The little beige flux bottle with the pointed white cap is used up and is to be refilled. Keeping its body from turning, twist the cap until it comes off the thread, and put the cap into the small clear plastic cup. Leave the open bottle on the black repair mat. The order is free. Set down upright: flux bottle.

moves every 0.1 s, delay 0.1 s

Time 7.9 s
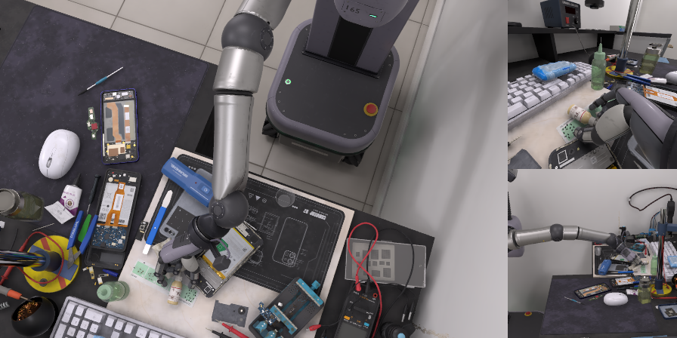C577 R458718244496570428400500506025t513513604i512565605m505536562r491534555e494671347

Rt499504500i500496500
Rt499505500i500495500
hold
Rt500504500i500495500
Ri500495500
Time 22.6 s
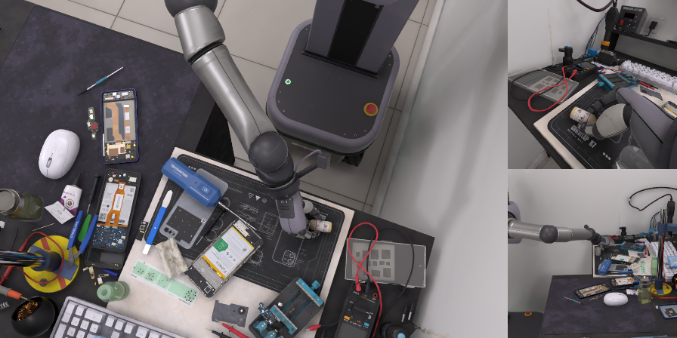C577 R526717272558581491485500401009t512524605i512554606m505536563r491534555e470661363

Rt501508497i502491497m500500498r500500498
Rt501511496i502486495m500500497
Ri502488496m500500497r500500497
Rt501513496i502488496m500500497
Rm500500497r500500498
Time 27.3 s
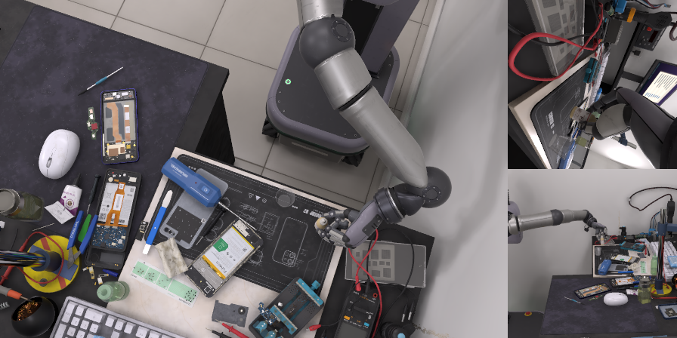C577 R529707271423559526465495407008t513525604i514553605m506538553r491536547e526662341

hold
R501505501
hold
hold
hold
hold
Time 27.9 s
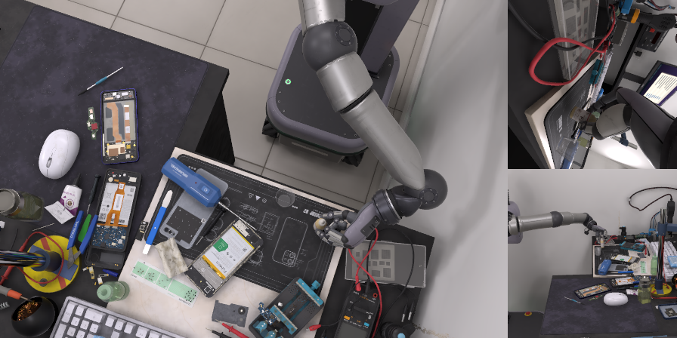C577 R529711271422558526465494407008t513525604i514553605m506538553r491536547e528665341

hold
hold
R499499501
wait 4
R500502500
R500504500
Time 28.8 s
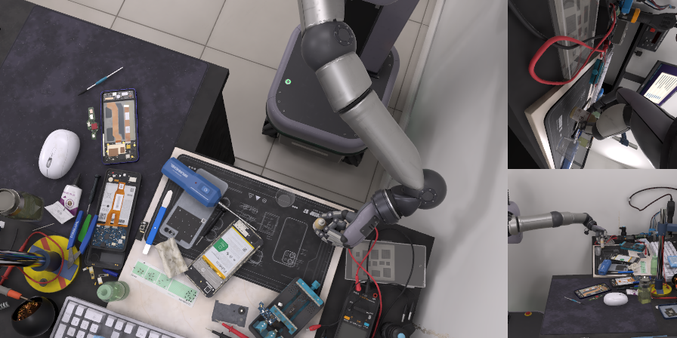C577 R528711271422558526465494407008t513525604i514553605m506538553r491536547e527665341

R500506500
R501505501
R501504501
Rt501509498i501491498
Rt500503499i500497499
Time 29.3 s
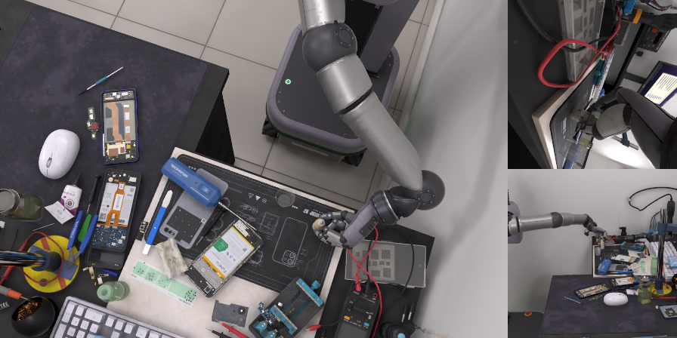C577 R528713271422558526465494407008t513525604i514553605m506538553r491536547e528666341

Rt500499500i500501500
Rt500498500i500502500
Rt500497500i500503500
Rt500496500i500504500
Rt500492500i500508500m500499504r500499504
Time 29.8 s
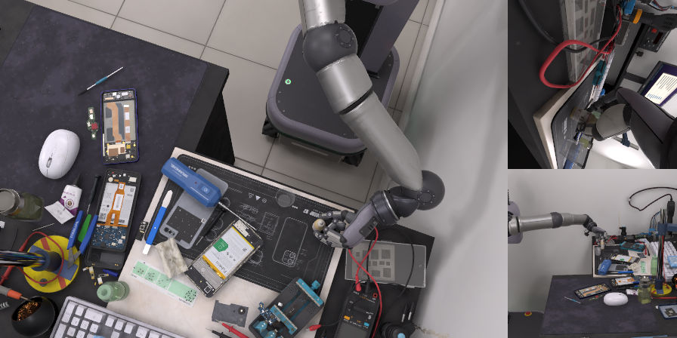C577 R529714271422558526465494407012t513522605i513556606m506538553r491536547e528666341

Rm500499506r500498505
Rm500499506r500498506
Rm500500505r500499505
hold
Rm500500502r500500502
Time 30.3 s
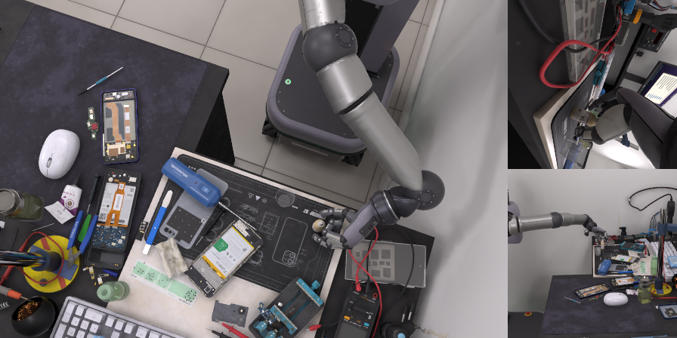C577 R528714271422558526465494407022t513515605i513564606m506536560r492533554e528666341

hold
Rm500500501
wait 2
R507484498t500496500i500504500
R512469496i499504500
R513457496t500489500i500511500
R509456498499500499500
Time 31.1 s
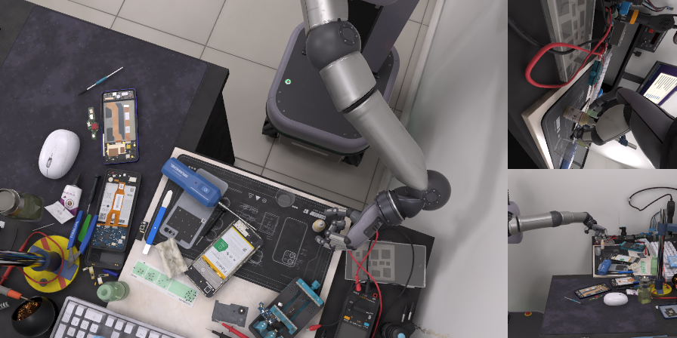C577 R530709271423558526465494407028t513512605i513567606m506536562r492534555e529665341

R502463501493500494500
R497471503485500488500
R494481505478500482500
R493487507474500478500
R493492508472500476500e440488508
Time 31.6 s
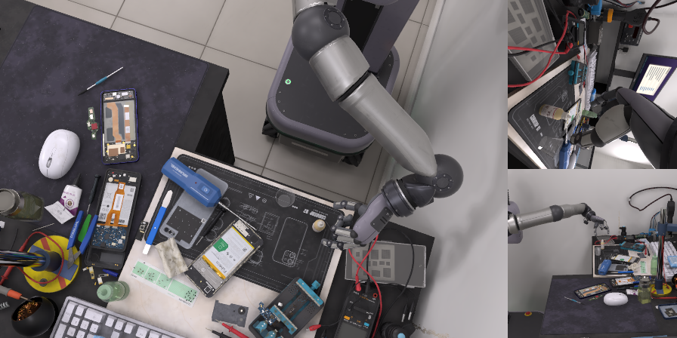C577 R531697270430570516464485408040t513503605i513575606m506536562r492534555e523655341

R493494508471500475500
R493495508470500475500
R493496508470500475500
R493497508470500475500
R494497507472500476500
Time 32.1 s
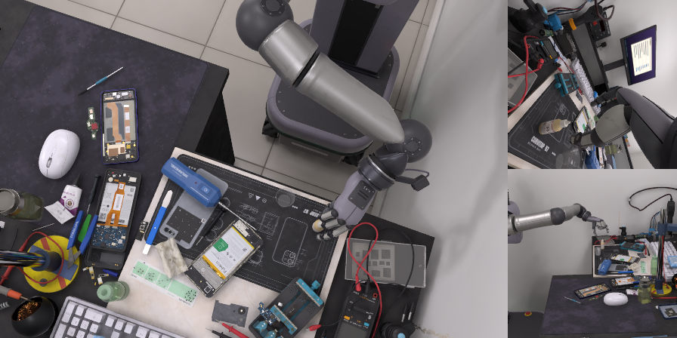C577 R529696272457589484456464418040t513503605i513575606m506536562r492534555e501652344

R496498506479500482500
R498499504
hold
hold
hold
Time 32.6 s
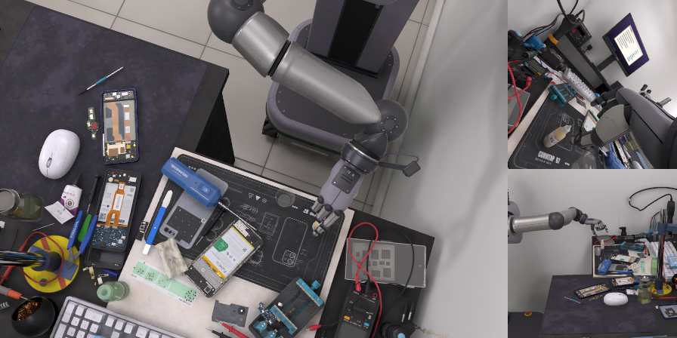C577 R528696273475590464448456427040t513503605i513575606m506536562r492534555e489653349

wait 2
Rt513505501i500507499m499500505r500500501
Rt537527495i502521494m498509526r500498513
Rt546549481i507535484m498545543r498520540
Rt531563466i507535479m498582524r495563540
Rt501561462i507522485m500582495r494588510
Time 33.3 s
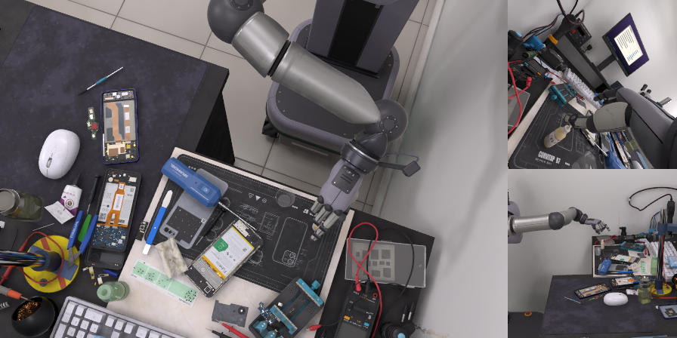C577 R528696273475590464448456427033t548526601i515596600m504546591r491533573e489653349

Rt488540473i504510491
Rt486519489i502505495
Rt492505499i501503496m500505495r500509492
R501502500500501500500t494502500i500503497m500502498r500503497
R501516500500504500500
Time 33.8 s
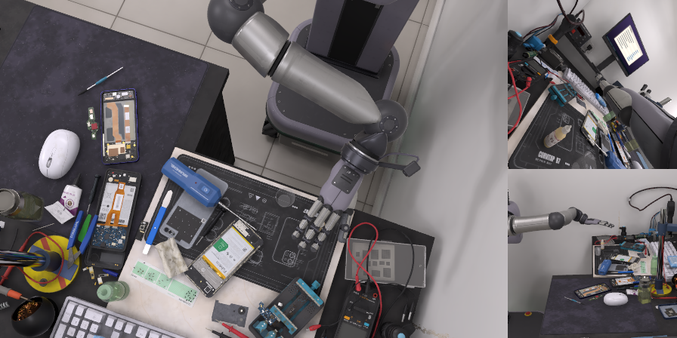C577 R528696273475590464448456427025t550586563i522619583m503628586r485621583e489653349

R502533499500508500500i500501498e512522492
R502546499500511500500i500501498
R502550499500512500500i500500499
R502538500
R502522501500505501500t500501500i500500501
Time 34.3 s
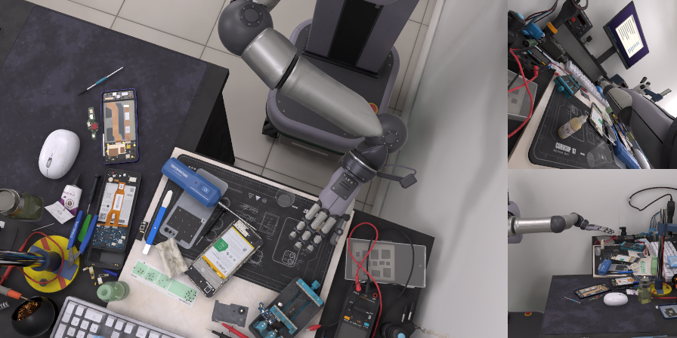C577 R528705273472590467442457431025t546587562i522621581m503629585r485622582e494660346

hold
hold
Ri500500499
R500500500
R500501500
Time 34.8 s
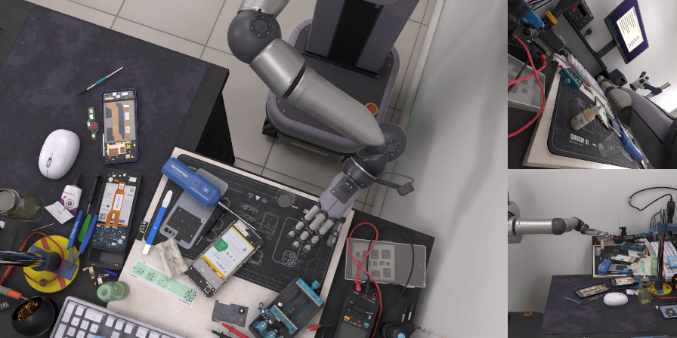C577 R528713273470590468438456435025t546588562i522621581m503629585r485622582e497664345

R499509500500495500500i500501499
R499518500500491500500i500502498
R499523500500491500500i500501498
R499523500500495499500i500502498
R500519500500501500500i500500499
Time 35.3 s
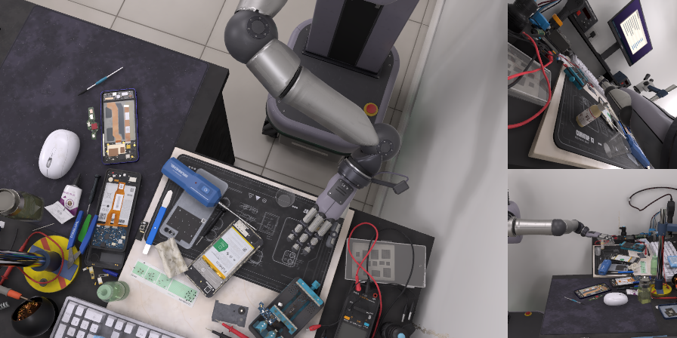C577 R528716272471590467442456432025t546588562i522621582m503629585r485622582e495665346

R501516499500507500500
R502512499500513500500i500499501
R502509499500517500500
R502506499500520500500
R502506500500521500500
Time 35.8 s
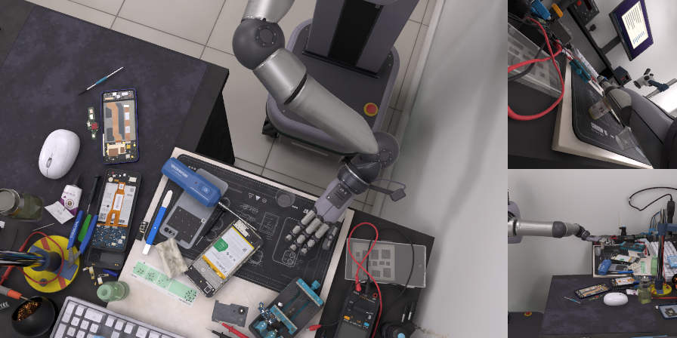C577 R528723272469590469436456436025t546588562i522621581m503629585r485622582e499669344

R502506500500520500500
R501508500501518500500
R501510500501512500500
R501512501m501499501e511512500
R500514501
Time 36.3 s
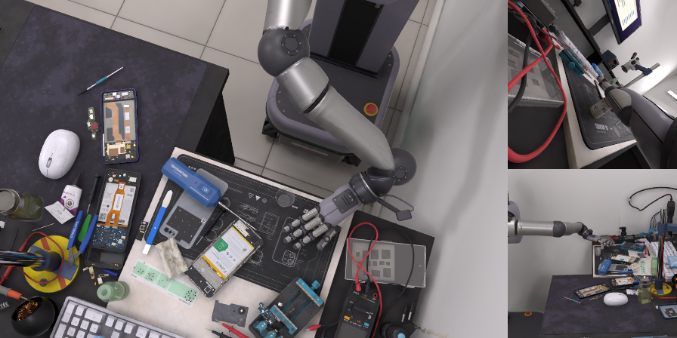C577 R528724272462590477423456454025t546588562i523621581m503630585r485622582e510672342

R500516501
Ri499499502
hold
Rm501498502
Ri498499501
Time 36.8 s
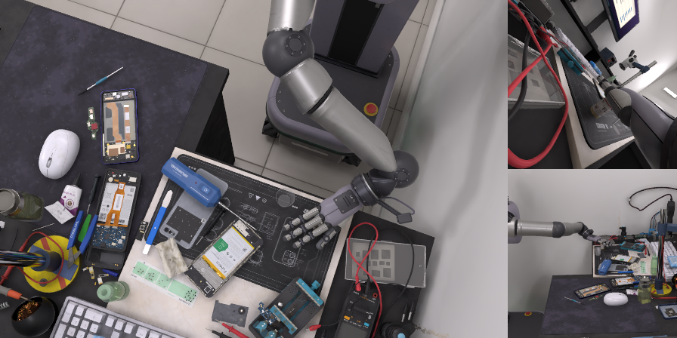C577 R528724272462590478422455456026t546588562i524622580m503630585r485622582e511674342

Ri498498502
Ri497498502m502498503
R500516501i497498502
R500518501i497500500
R500520501t501500500i497500499
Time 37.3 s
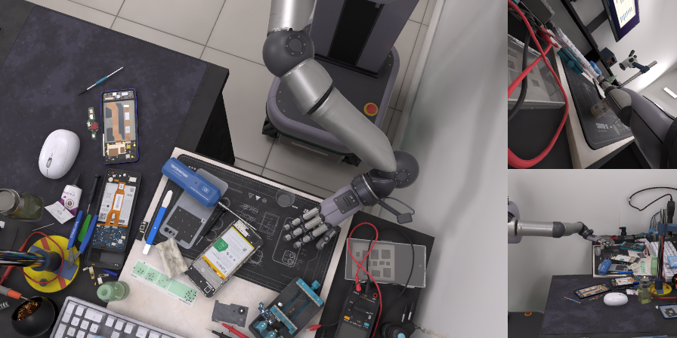C577 R528724272462590478422456456024t546588562i524619584m503629585r485622582e511674342

R500522501
R500523500501496499500i496501498
R499523501501480500500t501500500i496501498
R497523502502461500500i496501497m503498503
R496523503502446500500i497501497e430486521
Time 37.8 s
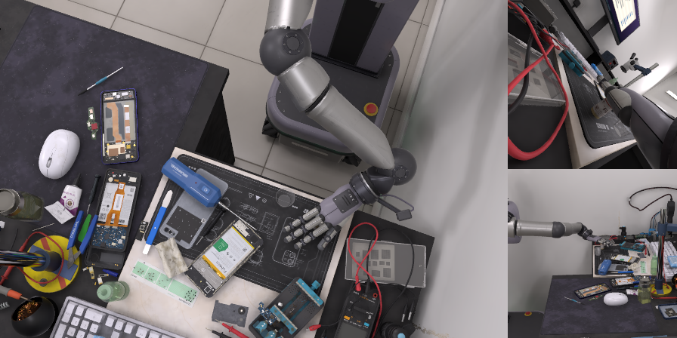C577 R528724272462589475424455454024t547587562i523619584m503629585r485622582e510674342

R496523504503438500500t501500500i497501496m504497503e425484529
R496524504504435500500t499500500i497502496m504497503
R496524505504436500500i497502495m504497503
R498524505505452500500t500500501i498502495
R499524505505470499500i499502495m502499500
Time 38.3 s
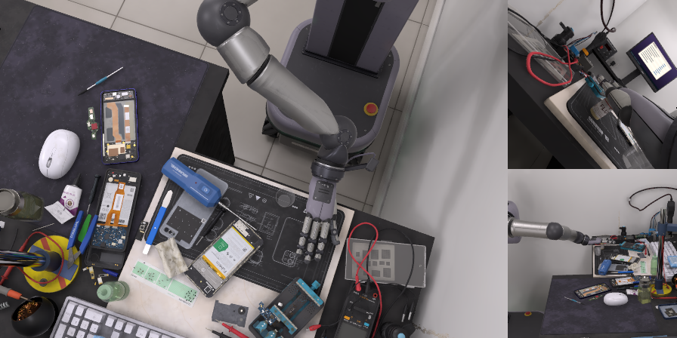C577 R527724271491588453483453414025t548587562i521622577m504627588r485622582e483665352

Rt499501500i499498502
Ri499497505m502500499
Ri499497506m503500498
Rm503501498
R501523502i498497505m503501497
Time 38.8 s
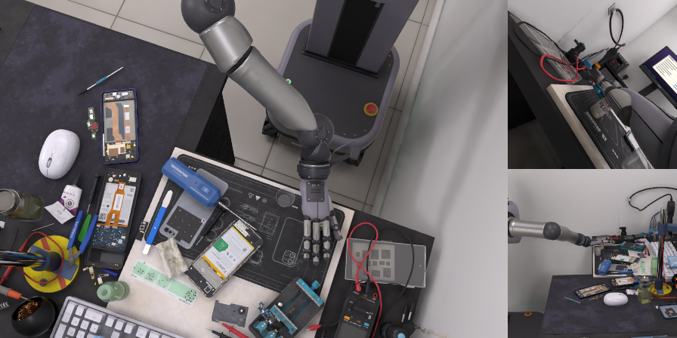C577 R527724272500589454498454411024t547588562i522623577m504626589r485622582e477662356

R501520502m502501497
R501516502i498496505m502502496
R501513502i498496505m502502495
R500509502502500501500i498497505m502503494
R500506501i499497505m502503494
R500503501m502501495
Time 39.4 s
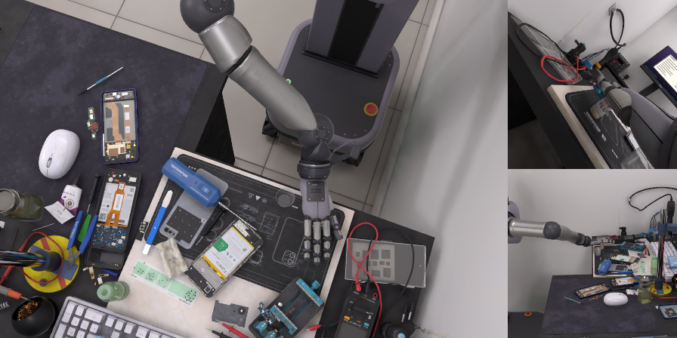C577 R528724272500589455499455411025t547588562i522621580m504628585r485622582e477661356

R499502501m501501496
Rm500501498
Rm500501500
Rm499500501
Rm499500502
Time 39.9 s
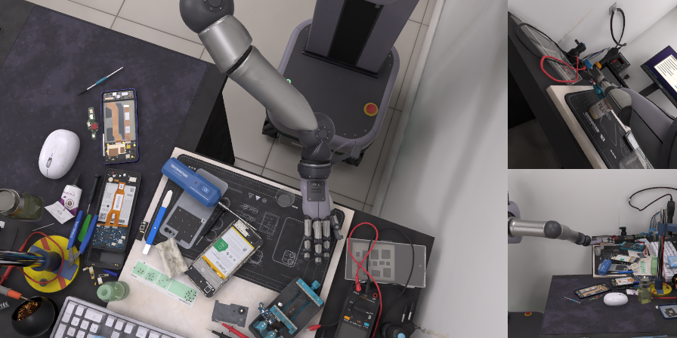C577 R528723272500590456499456410025t547588562i522619583m505631580r485622582e477660356

Rm499500502
Ri501501498m499498504
Rt501499501i501502498m499498503
Rt505496502i503502497m500500501r499500500
Rt506494505i503502498r498501499
Rt508491507i503501498m501502499r496502497
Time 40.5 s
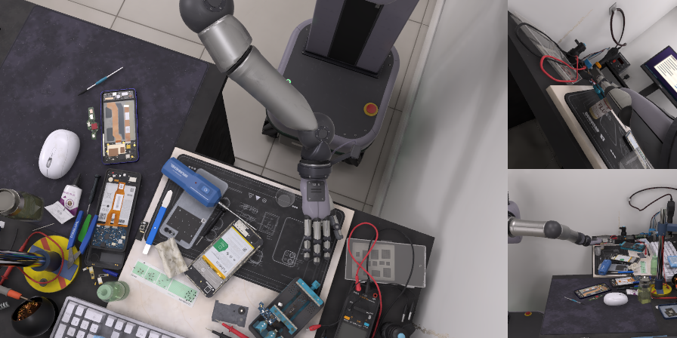C577 R527723272500590456499456410027t548586563i524622580m504630584r485622582e477660356

Rt507491507i503501499m501501499
Rt503495504i503499500
Rt502497502r499501499
Rt502498501i502500499
Rt502497502m501501499
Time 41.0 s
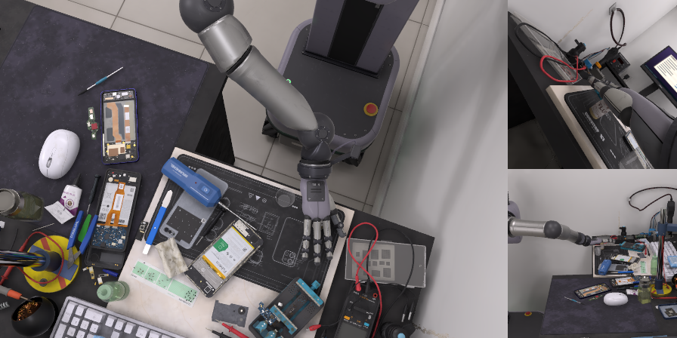C577 R527723272500590456499456410037t556577571i528622579m504632582r481624579e477660356

R500500501i501502497
R500495501i500502496e498498502
R500489500i500502496e497496503
R501483500m500499501
R501475500
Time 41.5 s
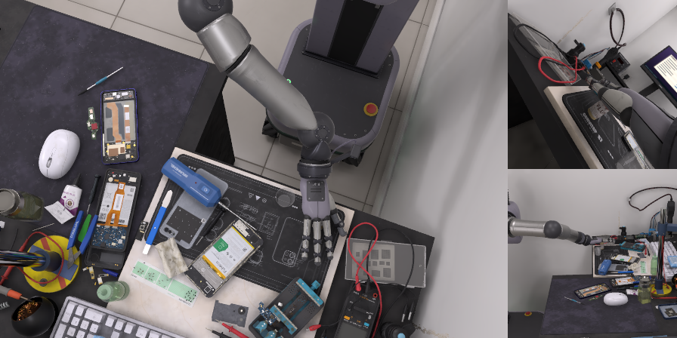C577 R527722272500590456499456410041t558574573i529622579m505633581r481624578e477659357

R501469501i499501498
R501467501500505500500
R502467501500512500500
R503466501500519500500i500502498
R504463500500525500500e520481488
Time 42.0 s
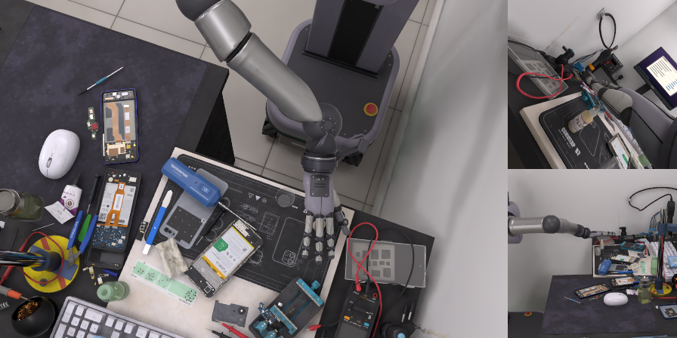C577 R527711273497590456493456410040t558574573i528621580m505632582r481624578e476652358

R504459501500528501500e523481487
R503459501500529501500
R503469502500522501500
hold
hold
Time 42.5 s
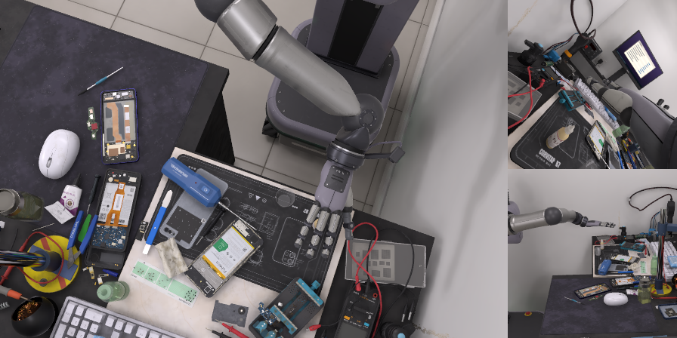C577 R528697273483590460464456418041t558574573i529623578m505632582r481624578e485645353

R500497501500502500500
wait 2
R501499500
Rt503493504i499497504m500499501r500499501
Rt503471518i496487514m500490510r501484515
Rt487444530i494479519m500478518r506442521
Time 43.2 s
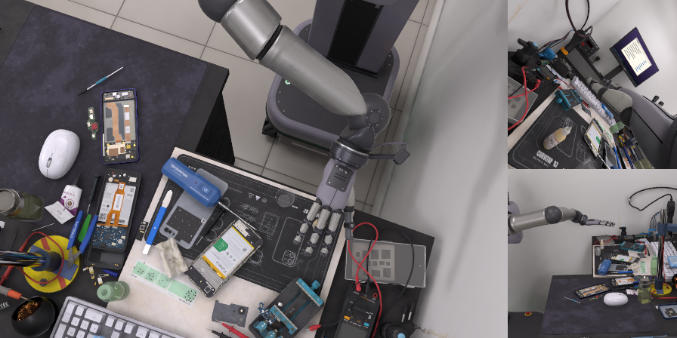C577 R528696273481590460461456419042t558573574i528622579m505631582r481624579e486644353

Rt462430526i493474519m500469518r510416495
Rt457446515m500469513r509431462
Rt466467502i497489506m500479506r505467459
Rt483484497i499493503
Rt492492497
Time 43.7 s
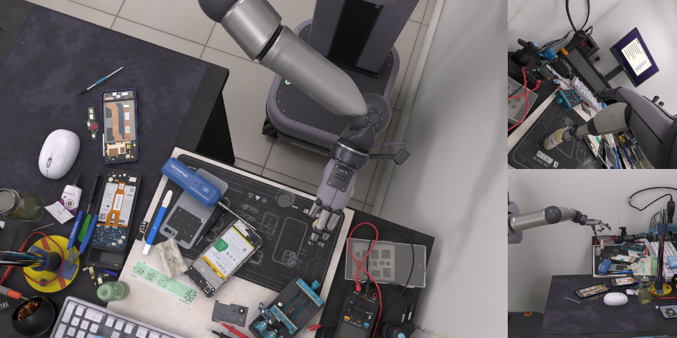C577 R528696273481590460461456419081t521497606i520594602m505593605r492534564e486644353

Rt497501500i500495502m500498500r500500496
R500500500502508497500t498511501i500485502m500490500
R500501499504518494500t499513501i500484501m500488500
R501502499506527490500i500487500m500488500
R501502498507532489500i500489500m500488500
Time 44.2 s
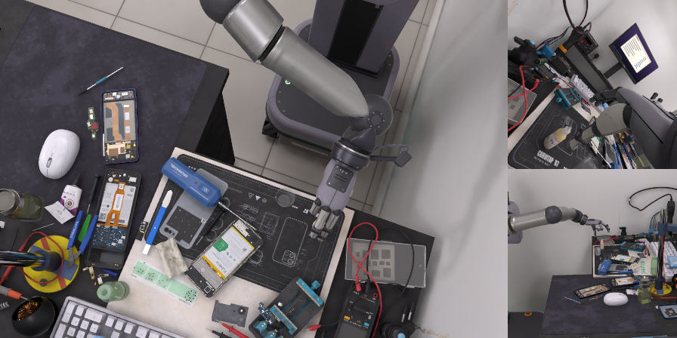C577 R527696273481591463455458421068t512498604i520577606m505582605r491534556e488645352

R501503499508534488500t500503499i500488500m500488500
R501502499508535488500t500502498i500489500m500488500
R501502499508535487500t500508499i500495500m500493500
R501502499508535487500t500510500i500497500m500495500
R500502499507536487500t500507500i500499500m500499500
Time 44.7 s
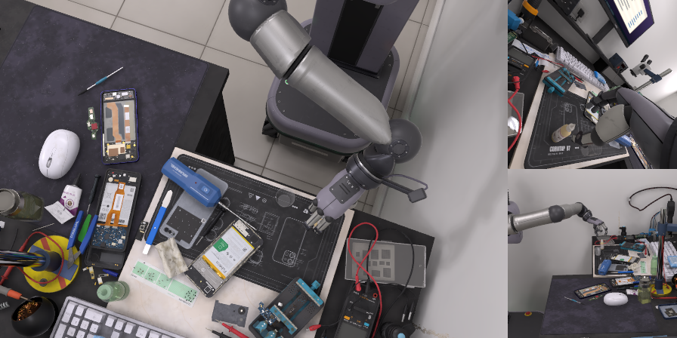C577 R528697272483597481420475446043t512507605i520562605m505564605r491534556e499648346

R500503500507536488500t501503500i500497500m500497500r500500499
R499503500508535488500t500503500i500499500
R499503500508535488500i500499500
R499502500506527490500t500501500i500501500
Rt500503500r500500501
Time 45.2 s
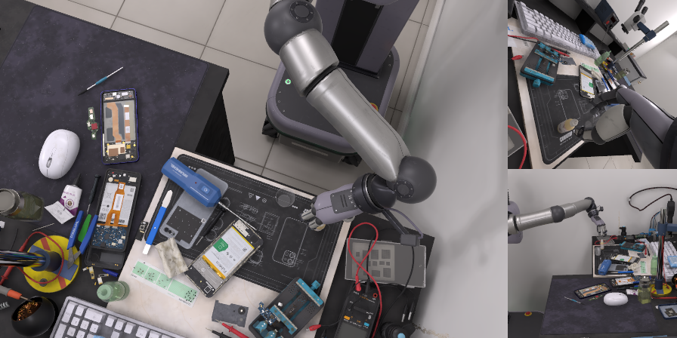C577 R528698272493600495402493483033t513515605i520559605m505561605r491534555e513653341

R500500501501508497500
Rt500502500
hold
hold
R501509500t500502500i500498500m500499500
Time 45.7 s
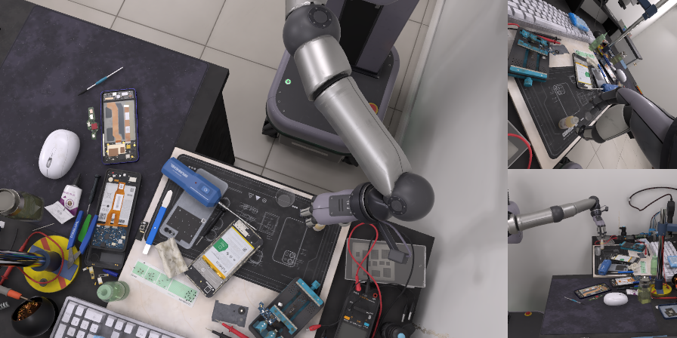C577 R528699272500600500400500503030t513518605i520560605m505560605r491534556e519655341

R501518500t500504500r500500499
R501523500t500508498i500496499m500496499r500500498
R500520500t500501500i500499500m500499500r501500500
R500513500i500501500r500500501
R500507501r500500501
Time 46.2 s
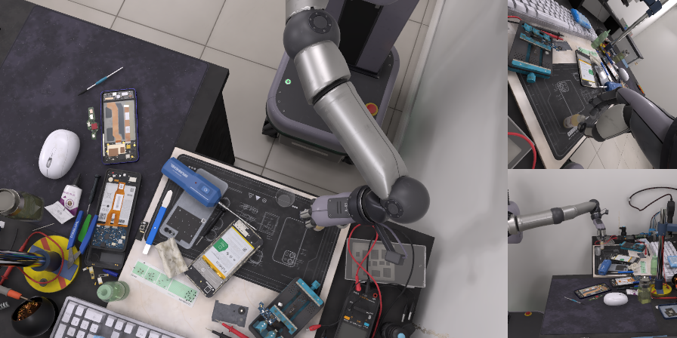C577 R528705272500600500400500503022t513523604i520557605m505558605r492534555e519658341

Ri500501500
Rt500504500i500496500m500496500
Rt500506500
Ri500495500m500495500
Rt500505500i500495500m500495500
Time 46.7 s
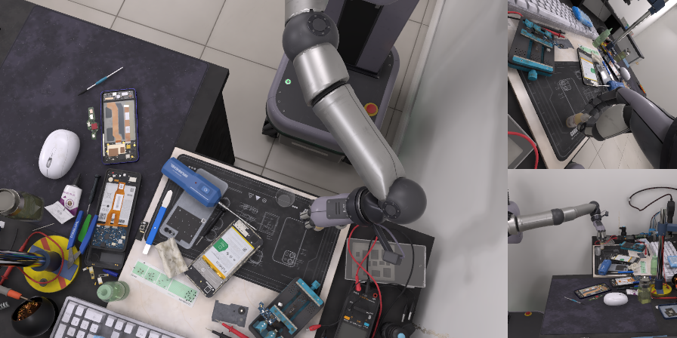C577 R528707272500600500400500503022t513523605i520557605m505557605r492534556e519658341

Rt500505500i500495500m500495500
Rt500505500i500495500m500495500
Rt500505500i500495500m500495500
Rt500500499i500499500m500495500
Rt500503499i500498499m500499499
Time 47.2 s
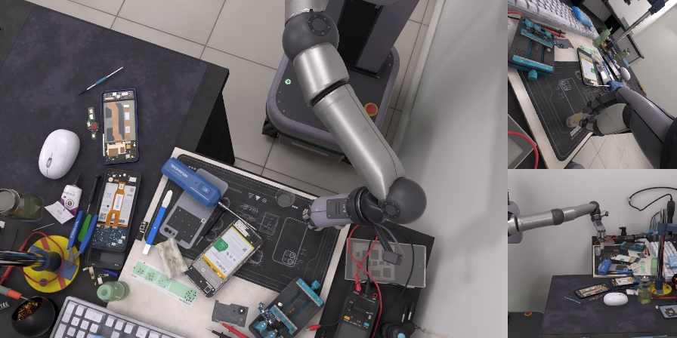C577 R528707272500600500400500503007t513529605i520550606m505549606r492534556e519658341

Rt501509497i499496498m500498498r500500499
Rt501512496i499495498m500498498r500500497
Rt501511497
Rm500497498
R501500501500497500500m500496498r500500498
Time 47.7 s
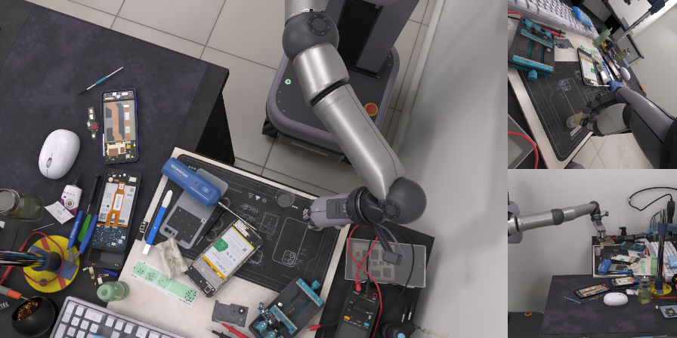C577 R528707272500600500400500503005t513531604i520549605m505548605r492534554e519658341

R501502501500494500500i499494498r500500498
R500502501500488500500
R500503500500483500500r500500498e477499503
R500503500500478500500t501511496i498494498r500500498
R500504500500475500500t501512496i498493498m500495499r500500498
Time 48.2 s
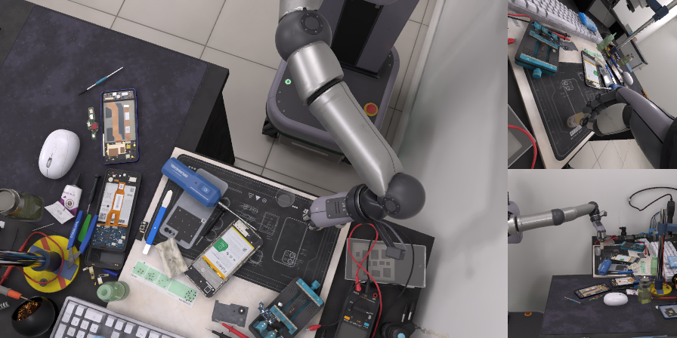C577 R528707272500600500400500493005t513531605i521549605m505548604r492534551e515658341

R501503500500472500500r500501498
R500503500500469500500
R500503500500464500500t499512495
R500504500501460499500
R500503500501453500500t498512495i498492497m500497498r500501499e458497516
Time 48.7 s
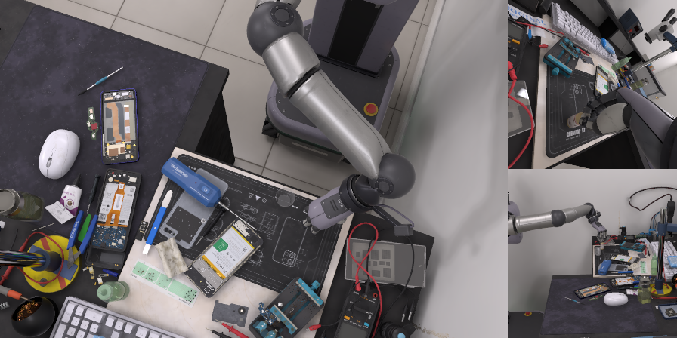C577 R528707272500600500410500457004t515531604i520550606m505547605r492535548e503656343

R501503501501447499500
R501503501500442500500
R501503501500439499500
R501503501500439500500e461509523
R501503501500440500500
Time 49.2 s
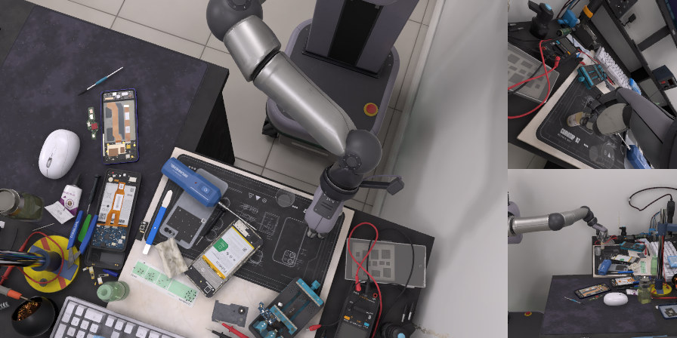C577 R527707272500600500456500410004t514532604i520550605m505547604r492536547e487654350

R501503501499445500500t498511496r500501500
R500502500499451500500
R500502500499465500500
hold
R500502500
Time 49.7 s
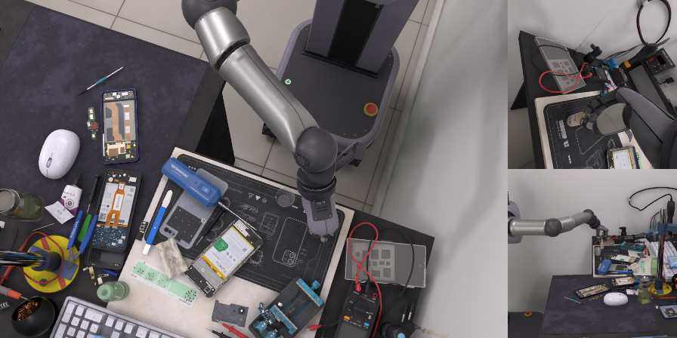C577 R527707272500600500524500403004t514532604i520550605m505547604r492536547e478658356

hold
hold
hold
R500500500
R500498500t498508497i499494498m500497499
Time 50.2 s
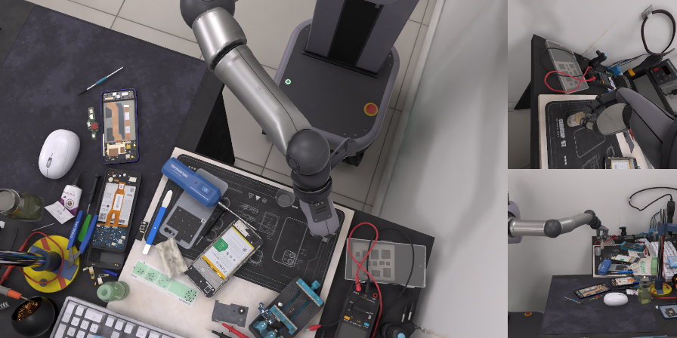C577 R527707272500600499532500405004t514532604i520550605m505548604r492537547e477658356

Rt499503499i500498499m500499499
Rt501499500i500501500m500501500
Rt501498500i500503500m500502500
Rt501497500i500504500m500503500
Rt500496500i500504500m500504500
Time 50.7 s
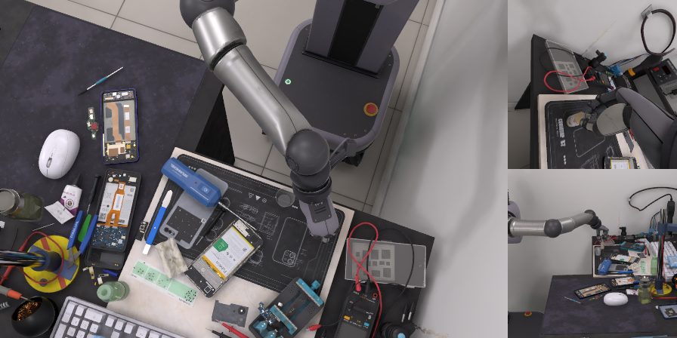C577 R527707272500600500532500405007t513530604i520551605m505549605r492537547e477658356

Rt500492500i500507500m500508500r500498504
Ri500505500r500498505
Rt499495500r500498506
Rt499497500r500499504
R501498501t500496500i500502500m500503500r500500503
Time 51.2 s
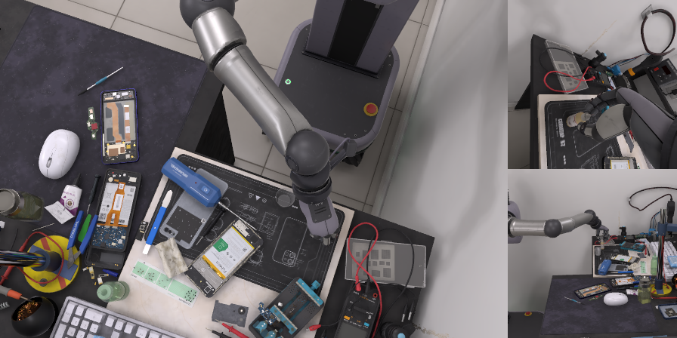C577 R527707272500600500532500405024t513522604i520559605m505558605r492534552e477658356

R501493501r500500502
R501487501t500495500i500504500m500504500
R501479501m500504500
R501475501500501500500t500496500i500504500m500504500
R501478501496508501500t500494500i500506500m500506500
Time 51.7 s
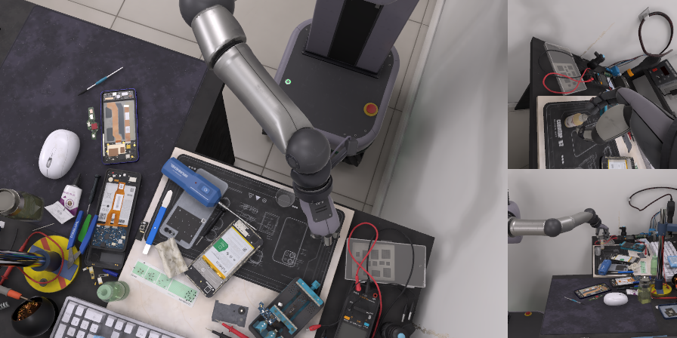C577 R527704272500600500532500405033t513516604i520562605m505562605r492534555e477657356

R502485501492517501500
R502491502489524502500e499492502
R503494503487528503500
R503495503486530503500
R504496502485531503500
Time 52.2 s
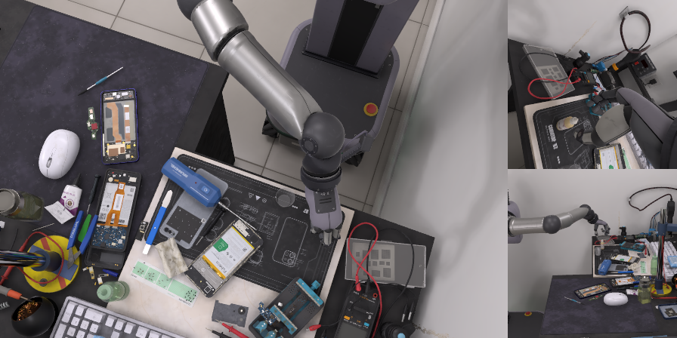C577 R527698272497600491512492401045t513511604i520568605m505568605r492534555e477652357

R504495502484532503500
R504495502484532503500
R504495502484532503500
R504496502484532503500e526504482
R504496502484532503500
